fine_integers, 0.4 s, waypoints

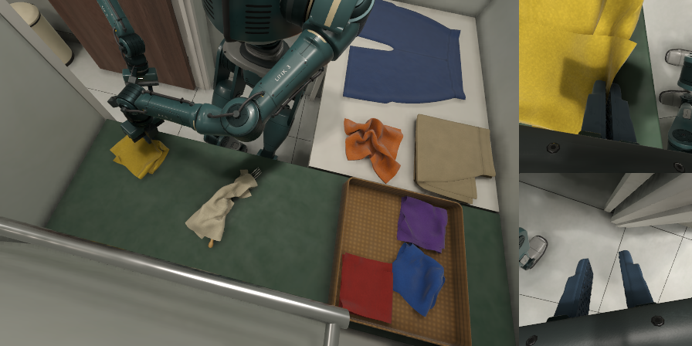R 239 -355 737, 31 7 -95, 69 -70 17, 29. L 392 -189 813, 9 -15 -98, -97 20 -12, 3. Base. Camera 575 290 1530, -33 -13 -93, -48 88 5
23877,-35466,73662,28021,11902,4819,2865,39234,-18890,81343,19506,-24099,2750,265,0,0,0

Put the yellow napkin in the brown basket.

23855,-35438,73672,28022,11903,4819,2865,39431,-17550,81436,16832,-26351,2446,548,3,1,0
